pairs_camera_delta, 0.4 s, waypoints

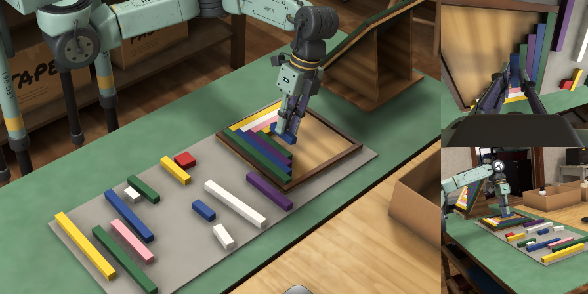R 146 -49 1423, -20 83 52, -76 20 -62, 17. Base. Camera 1769, 0 -75 -66

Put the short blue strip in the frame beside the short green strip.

position x=+0 y=+17 z=+14 grip=-6 | base forward=+0 left=+0 turn_left=+0.0
